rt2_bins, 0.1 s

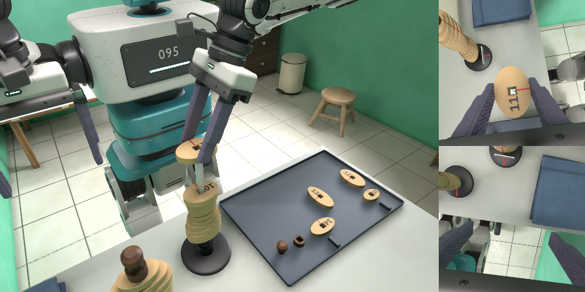R 300 -290 357, 0 0 -100, 0 -100 0, 128. L 358 -57 343, -1 -41 -91, -100 2 0, 57. Base. Camera 750 -251 672, -68 42 -60, 54 84 -2

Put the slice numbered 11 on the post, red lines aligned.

0 128 128 128 128 128 128 0 129 128 120 128 128 128 160 128 128 128
